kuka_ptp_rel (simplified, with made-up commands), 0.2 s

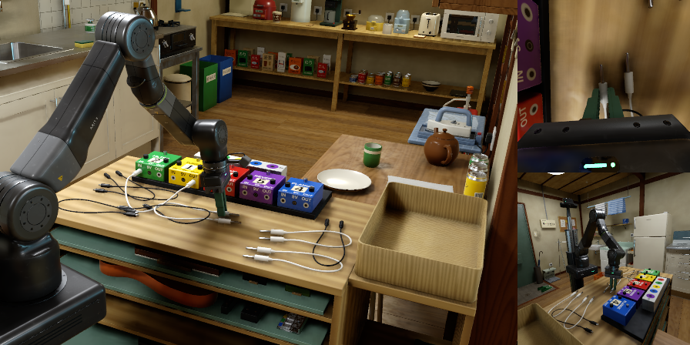R joints -2 53 80 -13 44 76, 629 -76 18, 6 -15 -99, -91 -43 1, 13. Torso joints 449. Base. Camera -536 -970 720, 77 52 -37, 57 -82 5

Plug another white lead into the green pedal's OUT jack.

PTP_REL {A1 -0.36, A2 -1.73, A3 0.15, A4 0.40, A5 1.41, A6 -1.66}
GRIP(0.0)
